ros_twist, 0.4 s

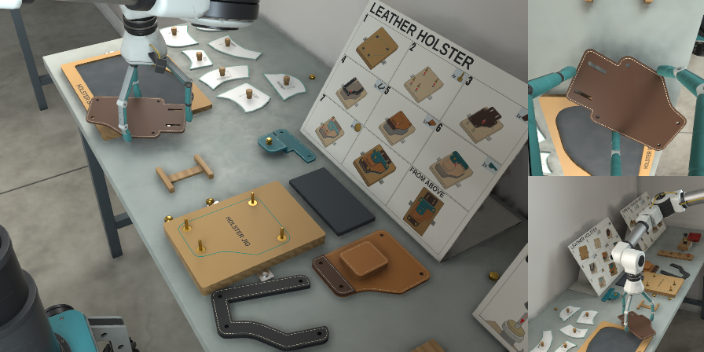R 393 187 43, 0 9 -100, -89 46 4, 138, tips 0 -74 200, 66 38 199, -66 38 200. Base. Camera 133 -782 704, 36 67 -64, 88 -47 0

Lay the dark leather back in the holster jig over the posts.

twist: {linear: {x: 0.004, y: -0.021, z: 0.026}, angular: {x: -0.02, y: 0.01, z: 0.04}}
gripper: {position: 0.123}
thumb: {thumb_x: 0.000, thumb_y: 0.000, thumb_z: 0.000}
index: {index_x: 0.000, index_y: 0.003, index_z: 0.000}
middle: {middle_x: 0.000, middle_y: 0.000, middle_z: 0.000}
cmd_vel: {linear: {x: 0.000, y: 0.000}, angular: {z: 0.000}}
